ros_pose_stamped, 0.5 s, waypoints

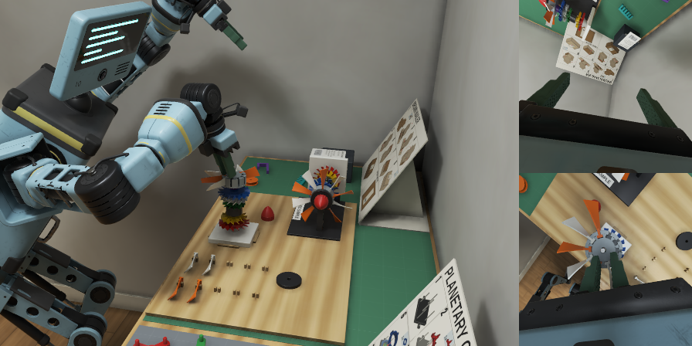R 552 -239 998, 29 19 -94, 57 -82 1, 17. L 603 48 1267, 71 0 -71, 0 100 0, 110. Base. Camera 493 -1432 1503, 11 91 -39, 99 -11 2
right_pose: {position: {x: 0.5518, y: -0.2395, z: 0.9979}, orientation: {x: -0.939, y: -0.295, z: -0.171, w: 0.046}}
right_gripper: {position: 0.0170}
left_pose: {position: {x: 0.6029, y: 0.0478, z: 1.2670}, orientation: {x: -0.001, y: 0.924, z: 0.000, w: 0.382}}
left_gripper: {position: 0.1100}
base: {forward: 0.0000, left: 0.0000, turn_left: 0.000}

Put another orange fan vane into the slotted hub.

right_pose: {position: {x: 0.5410, y: -0.2699, z: 1.0260}, orientation: {x: -0.918, y: -0.355, z: -0.167, w: 0.062}}
right_gripper: {position: 0.0380}
left_pose: {position: {x: 0.6029, y: 0.0477, z: 1.2670}, orientation: {x: -0.001, y: 0.926, z: 0.001, w: 0.376}}
base: {forward: 0.0002, left: 0.0001, turn_left: 0.000}
